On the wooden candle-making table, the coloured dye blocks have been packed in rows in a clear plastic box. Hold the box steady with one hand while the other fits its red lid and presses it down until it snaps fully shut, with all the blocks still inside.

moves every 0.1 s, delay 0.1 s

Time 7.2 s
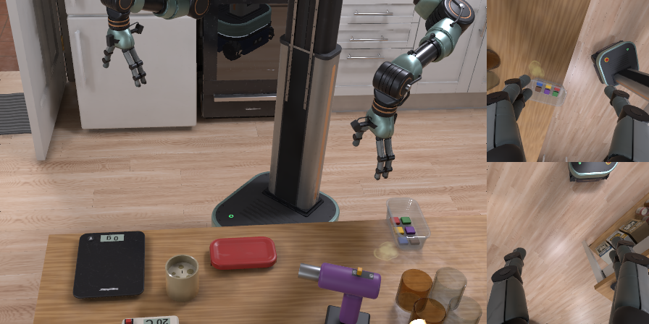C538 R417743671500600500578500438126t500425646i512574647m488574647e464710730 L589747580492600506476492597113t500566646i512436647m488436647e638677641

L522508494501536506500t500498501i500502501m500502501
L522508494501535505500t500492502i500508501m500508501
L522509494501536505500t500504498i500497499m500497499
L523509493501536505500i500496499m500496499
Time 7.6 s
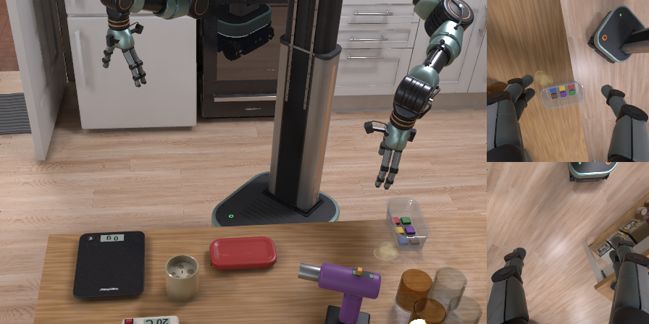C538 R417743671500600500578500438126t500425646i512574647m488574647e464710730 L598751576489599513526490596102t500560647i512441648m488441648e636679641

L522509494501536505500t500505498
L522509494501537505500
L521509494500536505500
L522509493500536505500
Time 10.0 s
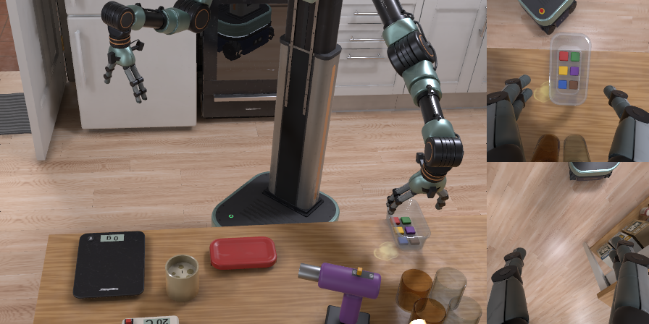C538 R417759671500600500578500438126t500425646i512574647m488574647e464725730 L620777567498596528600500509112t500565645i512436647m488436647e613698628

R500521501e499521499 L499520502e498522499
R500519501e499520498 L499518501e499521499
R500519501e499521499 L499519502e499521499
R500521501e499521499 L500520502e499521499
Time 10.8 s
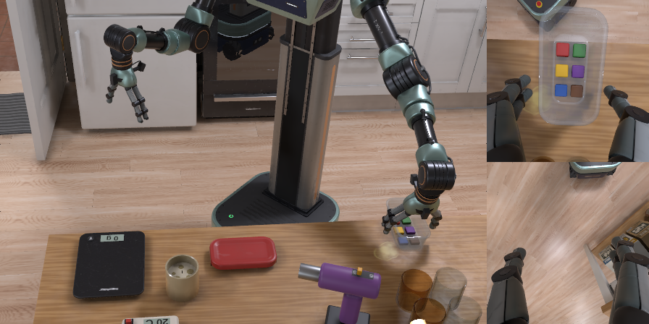C538 R417775671500600500578500438126t500425646i512574647m488574647e464742730 L619794568498596528600500509112t500565645i512436647m488436647e614716628

Le500502499
hold
hold
R500500502
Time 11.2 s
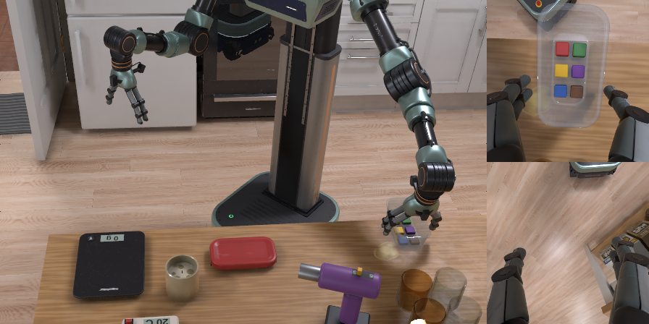C538 R417776671500600500578500438126t500425646i512574647m488574647e464743730 L620794568498596528600500509112t500565645i512436647m488436647e615717628

Lt500494500i500503500m500503500
L500499502t500493500i500504500m500504500
L501499502499500500500i500504500m500504500
Li500504500m500504500
L501498502i500504500m500504500
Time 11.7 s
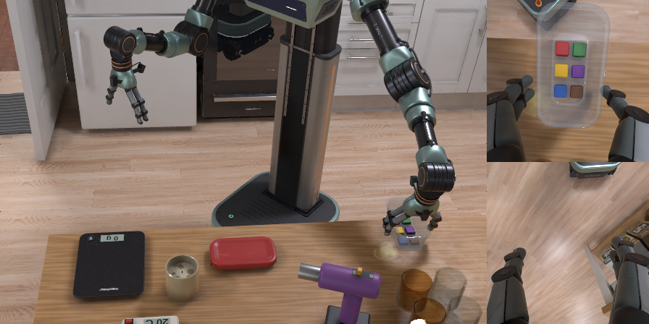C538 R417776671500600500578500438126t500425646i512574647m488574647e464743730 L620794568498596527600500509101t500559645i512440647m488440647e615717629

Li500504500m500504500
Lt500498500i500504500m500504500
Lt500497500i500505500m500504500
Lt500497500i500505500m500505500
Lt500497500i500505500m500505500
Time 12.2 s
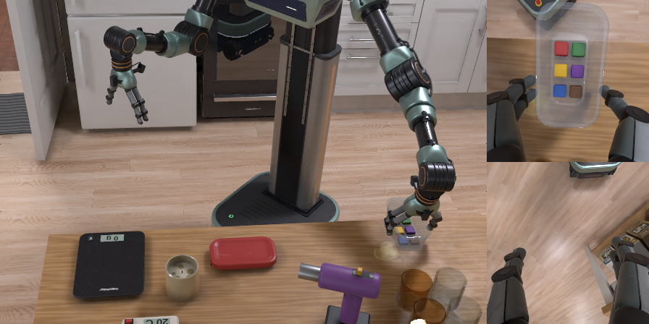C538 R417776671500600500578500438126t500425646i512574647m488574647e464743730 L620794568498596527600500509094t500556645i512446647m488445647e615717629

Lt500497500i500505500m500505500
Lt500497500i500505500m500505500
Lt500497500i500505500m500505500
Lt500496500i500505500m500505500
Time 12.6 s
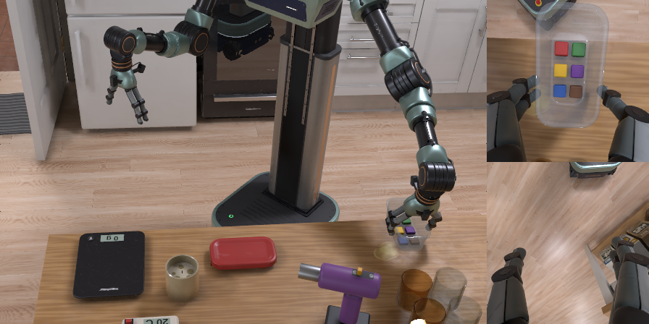C538 R417776671500600500578500438126t500425646i512574647m488574647e464743730 L620794568498596527600500509085t500553645i512451647m488451647e615717629

Lt500501500i500500499m500505500
Li500499500m500505500
Lt500498500i500501500m500501500
L499498503t500489501i500507501m500504500
L499497504t500482500i500512500m500509500
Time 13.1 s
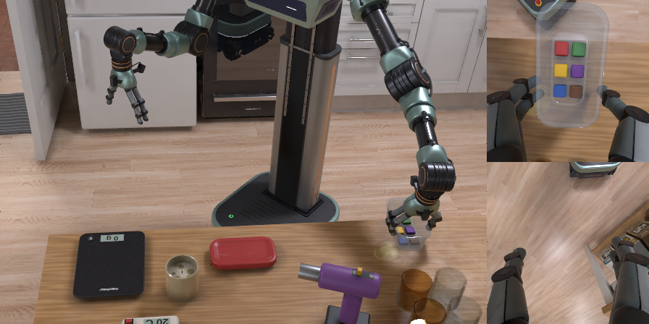C538 R417776671500600500578500438126t500425646i512574647m488574647e464743730 L620794568498596527600500509083t500554645i512452646m488455647e616717629

Lt500479499i500515499m500514499
Li500515499m500515499
Lt500481499i500517499m500516499
hold
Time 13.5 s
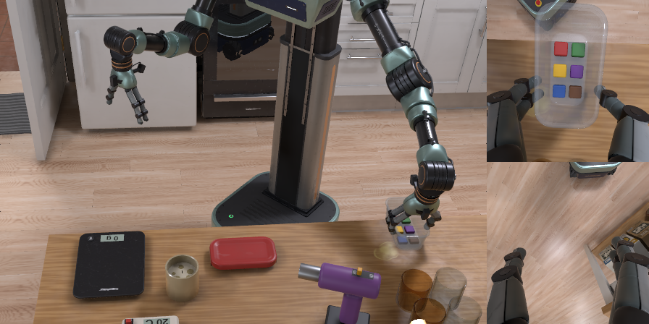C538 R417776671500600500578500438126t500425646i512574647m488574647e464743730 L620793568498596527600500509079t500549645i512453647m488455647e617717630

R501500500499501499500t500505500i500495500m500495500 L499496501
R504501496498503496500 L498493502
R507502492497506492500 L494487502
R509502488496508489500t500504500i500496500m500496500 L489480502
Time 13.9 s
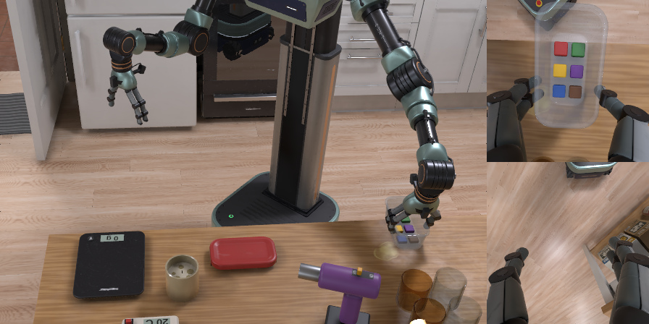C538 R418776669505600498575495435121t500430646i512569647m488569647e463742730 L619791568498596527600500509079t500550645i512453647m488455647e618717630

R511503486496510486500t500501500i500499500m500499500 L481474500500499501500
R513503484495511484500t500508503i500493502m500493502 L470472496499498501500
R514503483495512483500t500501500i500501500m500501500 L459476491499497501500
R514502484495513483500t500508502i500494501m500494501 L449481485498496501500
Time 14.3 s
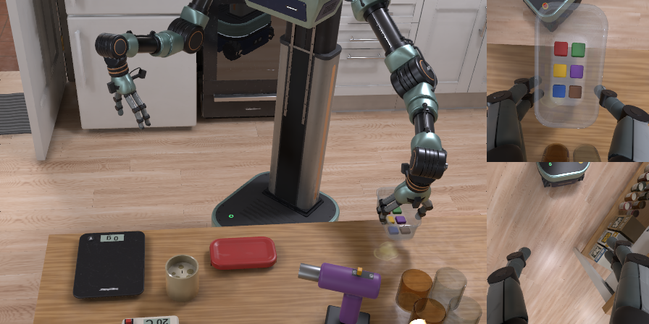C538 R424778661525596489561475425112t500435647i512564648m488564648e458740728 L607782566496597526599501511079t500550645i512453647m488455647e618717630

R513501484496513483500t500497498i500502499m500502499 L443485482497495500500
R513499485497513483500t500503500i500498500m500498500 L439487482497494500500
R513497486497513483500t500496498i500503499m500503499 L438487484498494501500
R513497487497513482500 L437486487498494501500
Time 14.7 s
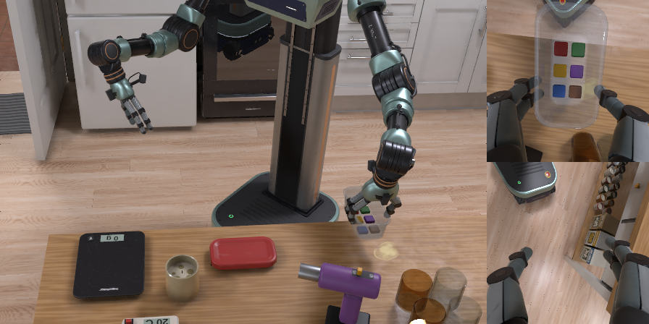C538 R430778654544587478539459417111t500436647i512564648m488564648e455738728 L583777559494597522598502519079t500550645i512453647m488455647e602719625

R512496487497513482500i500502499m500502499 L436486490498494501500
R510495488498513482500 L437487493498494501500
R510494489499513482500 L437487496498494501500
R509493489499512483500 L436486499498494501500
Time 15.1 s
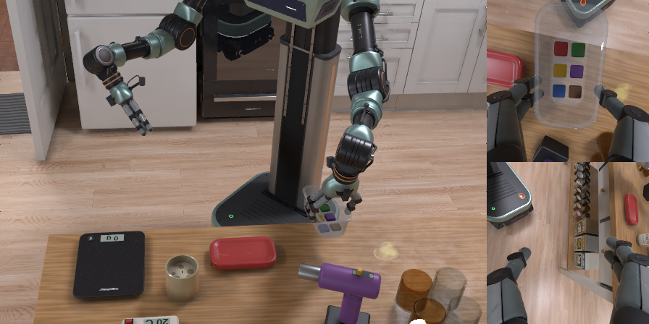C538 R434776648559573465511450414115t500433645i512566647m488566647e453736728 L557772556491598519596504527079t500550645i512453647m488455647e584719622

R509492489499512482500 L435486503499494501500
R508492489500512482500 L435486506500494501500
R507492489500513482500 L436486510500494501500
R506491490501513482500 L436486513500494501500
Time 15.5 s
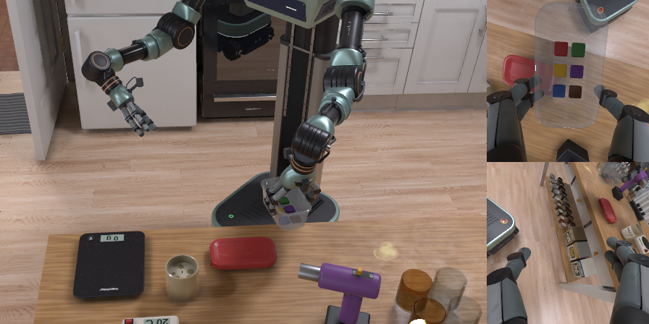C538 R438773642568556453483450415116t500433645i512566647m488566647e452736729 L530767559488598518593505535079t500550645i512453647m488455647e568716622

R505491491501512481500 L437486517500494500500
R504490491501512481500 L438486520500494500500
R502490491501512481500 L439486523501493501500
R501490491501512482500 L441487526501493501500
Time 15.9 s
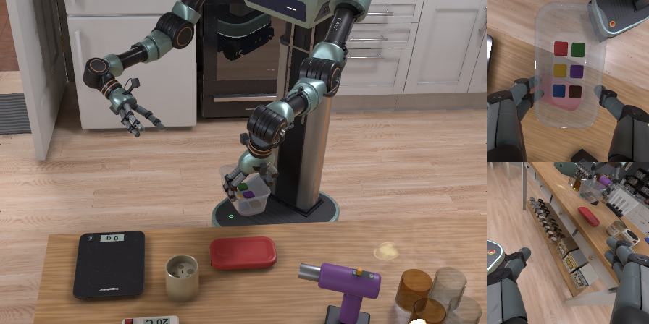C538 R439769637572538442457459420116t500433645i512566647m488566647e451736730 L505762567487598517590505544079t500550645i512453647m488455647e552713626

R501489491501511482500 L442486529502494501500
R501489492502511481500 L444487532502495500500
R499490492502511481500 L445487534502494500500
R498490493502511481500 L448488537502494500500
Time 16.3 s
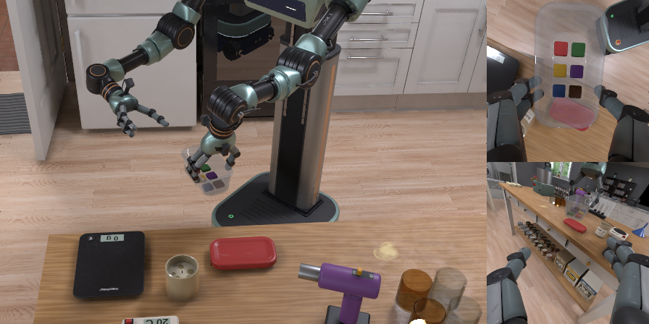C538 R438764633569520431435475428116t500433645i512566647m488566647e452737731 L481757580485597519586503551079t500550645i512453647m488455647e539709632

R498490493501510482500 L450488538503495501500
R498491494501508485500 L456489536503495501500
R498493495501507487500 L462490532502496500500
R498494497501506490500 L473492525502497500500
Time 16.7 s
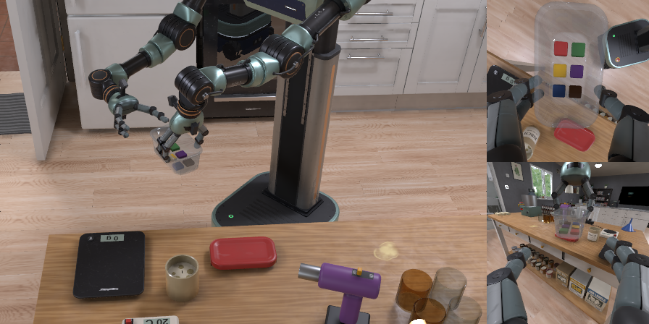C538 R436761630563506423423492437116t500433645i512566647m488566647e453739732 L462753595484596521582501557079t500550645i512453647m488455647e529705639

R499495498501505492500 L481494519501498500500
R500496498501503494500 L489496512501498501500
R501497499500502496500 L495497506
R501498500500501498500
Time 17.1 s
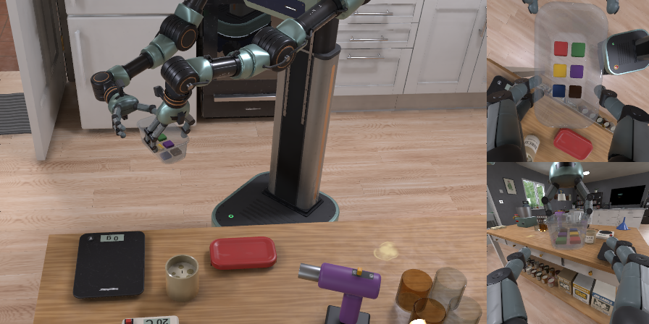C538 R436760629560500420420500440116t500433645i512566647m488566647e454739732 L456752601483596522580500560079t500550645i512453647m488455647e526703641

hold
hold
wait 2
R502498501 L504499502
R502497502 L505499501
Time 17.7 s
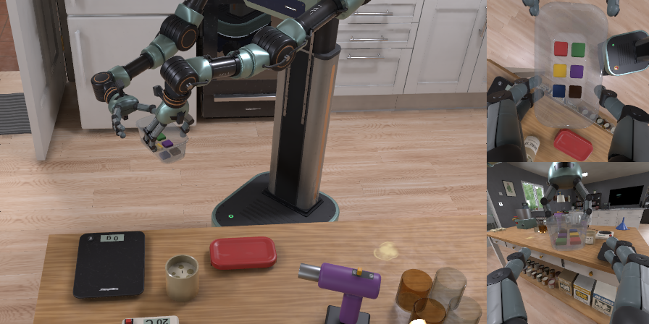C538 R436760629559500419419500441116t500433645i512566647m488566647e454740733 L456752601483596522580501559079t500550645i512453647m488455647e526703642

hold
L502498501500500500500
hold
hold
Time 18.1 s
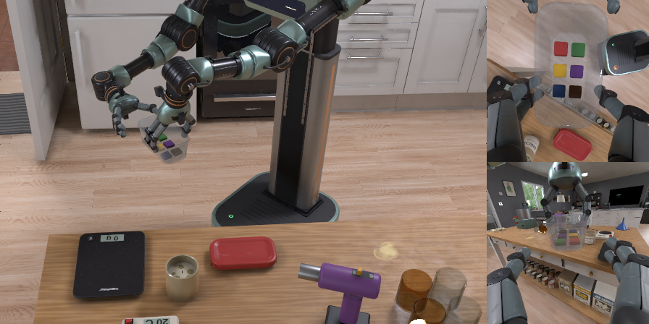C538 R436759629559500419419500441116t500433645i512566647m488566647e455740733 L457752601483596522580500559079t500550645i512453647m488455647e526704642

R506498495t500507500i500495500m500495500
R511498488
R518498480i500495500m500495500
R522499475i500495500m500495500
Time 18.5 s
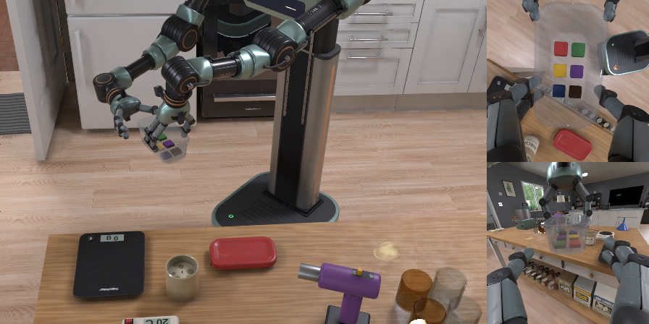C538 R439759624559500420420500441105t500439645i512561647m488561647e456739730 L457752601483596522580500559079t500550645i512453647m488455647e526704642

R525498471i500495500m500495500
R524498472t500501500i500495500m500495500
R520498477t500502500i500495500m500495500
R516499483t500503500i500495500m500495500
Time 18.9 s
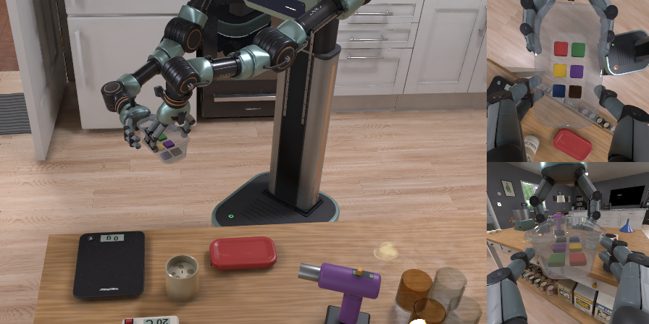C538 R448759613559500420420500441097t500441645i512556647m488556647e459735721 L457752601483596522580500559079t500550645i512453647m488455647e526704642

R511498489500501500500t500504500i500495500m500495500
R507498493t500504500i500495500m500495500
Rt500504500i500495500m500495500
R502498500t500504500i500495500m500495500
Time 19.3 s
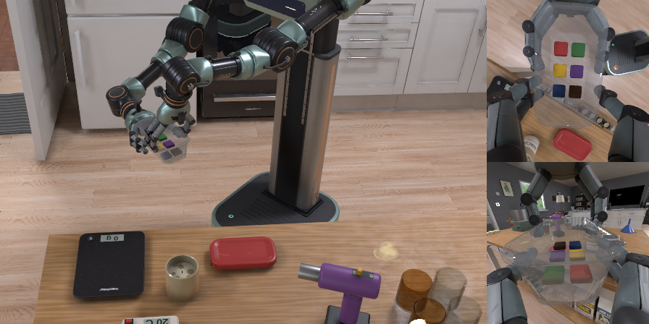C538 R450759608559500419419500441087t500445645i512550647m488550647e460734718 L457752601483596522580500559079t500550645i512453647m488455647e526704642

Rt500504500i500495500m500495500
Rt500504500i500495500m500495500
Rt500504500i500495500m500495500
Rt500504500i500495500m500495500
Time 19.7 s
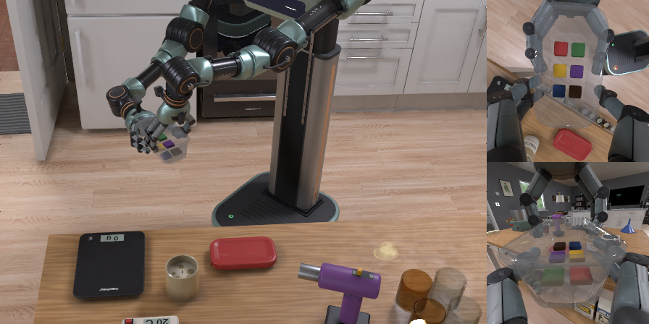C538 R451759608559500419419500441077t500450645i512544646m488544646e460734718 L457752601483596522580500559079t500550645i512453647m488455647e526704642

Rt500504500i500495500m500495500
Rt500504500i500500501m500495500
Rt500501500i500499500m500499500 Lt500486499i500512499m500512499
Rt500509500i500492500m500493500 Lt500495500i500504500m500504500
Rt500518498i500484498m500487498 Lt500501500i500499500m500499500
Rt500525497i500480497m500481497 Lt500502500i500498500m500498500
Lt500503500i500497500m500497500
Rt500526496i500479497m500480497 Lt500503500i500496500m500496500
Lt500510500i500488500m500487500
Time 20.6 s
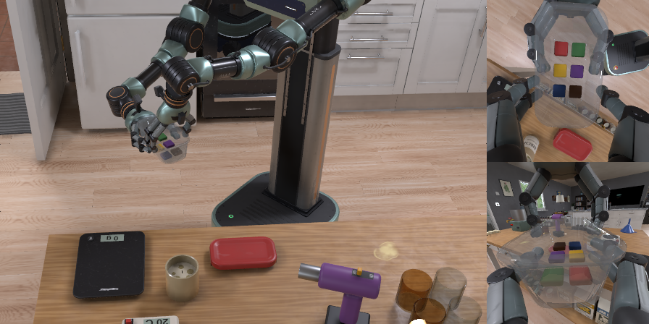C538 R451759608559500419419500441070t500454645i512542647m488540646e460734718 L457752601483596522580500559086t500554645i512449647m488452647e526704642

Li500490500
Lt500506500i500493500
Lt500501500
hold
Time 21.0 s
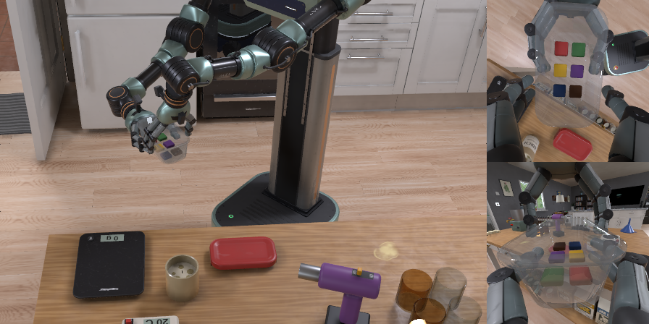C538 R451759608559500419419500441070t500454645i512542647m488540646e460734718 L457752601483596522580500559104t500561645i512440647m488440647e526704642

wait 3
L505492497t500508500i500492500m500492500
L510485492t500509500i500491500m500491500
L516477484t500508500m500492500
L523476477500497500500
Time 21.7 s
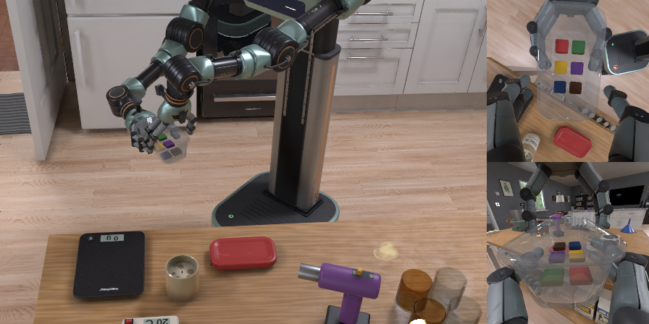C538 R451759608559500419419500441070t500454645i512542647m488540646e460734718 L459748598483596522580500559119t500569645i512432647m488432647e527702639

L533487468500487500500i500499500
L541504463500476500500
L547514459500471499500
L548516458500470500500
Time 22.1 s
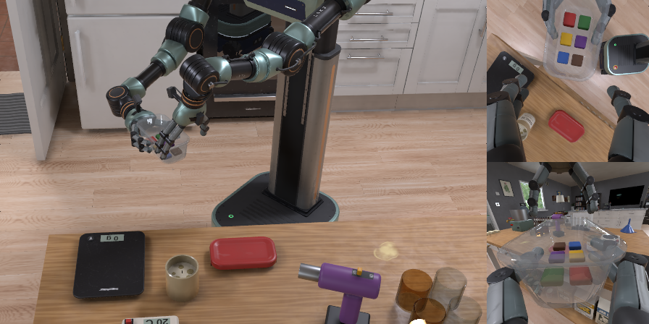C538 R451759608559500419419500441070t500454645i512542647m488540646e460734718 L472746583479596518565500576123t500571645i512430647m488430647e536706632

L548517457500470500500
L547517459500470500500
L547516459500470500500
L545516460500471500500
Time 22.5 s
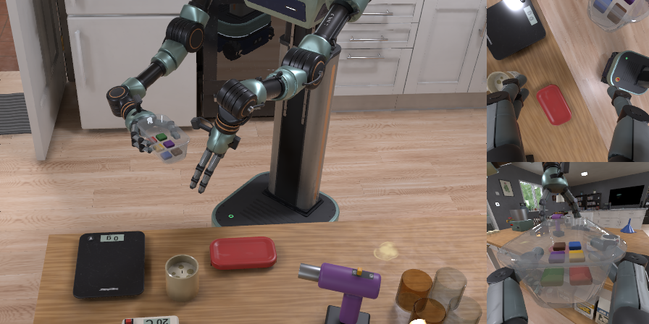C538 R451759608559500419419500441070t500454645i512542647m488540646e460734718 L490753564474596508528500596123t500571645i512430647m488430647e549710626

L540514464500474500500
L531511472499480500500
L521506482499486500500
L513503490499491500500
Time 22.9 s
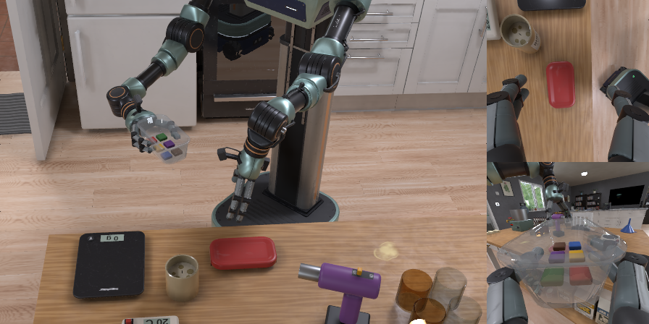C538 R451759608559500419419500441070t500454645i512542647m488540646e460734718 L505759549473596499494499600123t500571645i512430647m488430647e556708621

L506500497
hold
L500499502
hold
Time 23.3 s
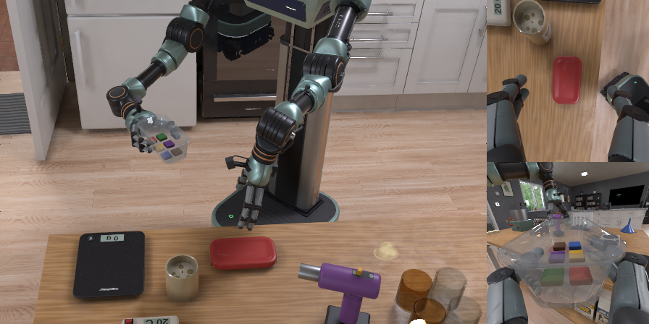C538 R451759608559500419419500441070t500454645i512542647m488540646e460734718 L507760547473596497489500599123t500571645i512430647m488430647e557708621

hold
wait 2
L499498503
hold
L499498503
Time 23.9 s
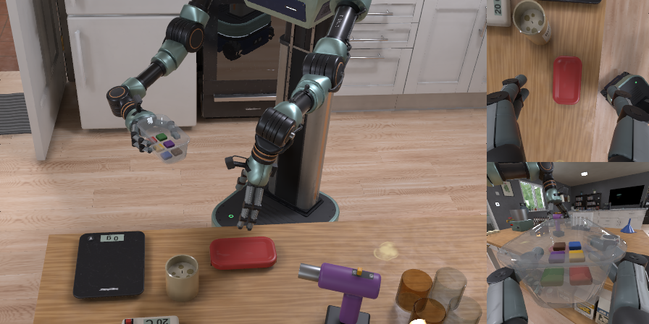C538 R451759608559500419419500441070t500454645i512542647m488540646e460734718 L506760547473596497489500599123t500571645i512430647m488430647e557708621

hold
hold
hold
R500499502 L501499502
R500504502e498503498 L501504502e498501499
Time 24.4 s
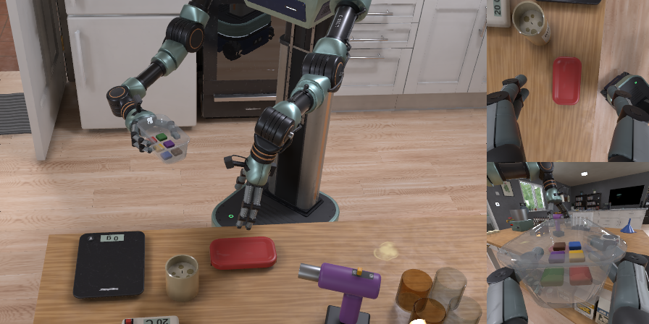C538 R451759608559500419419500441070t500454645i512542647m488540646e460734718 L506760547473596497489500599123t500571645i512430647m488430647e557708621

R500510502e498511498 L501511502e497508499
R501519502e498517498 L500519502e497515499
R501523501e497516496 L500523502e497517499
R501524501e497516496 L500524502e498518499
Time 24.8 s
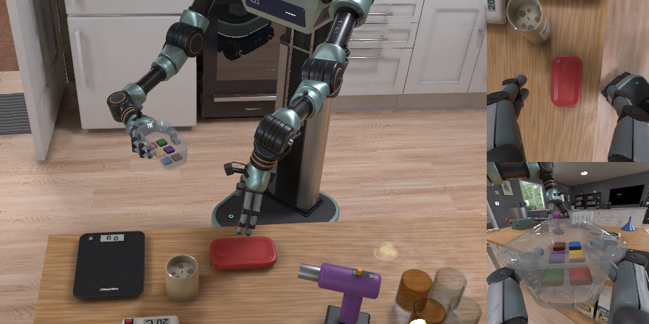C538 R451767608559500419419500441070t500454645i512542647m488540646e460740717 L506767547473596497489500599123t500571645i512430647m488430647e557714621

R500522502e497517496 L501522502e498518499
R500521502e498518497 L501520502e498518499
R500518502e498519498 L501519503e498518499
R501518502e499519498 L501519503e498518499
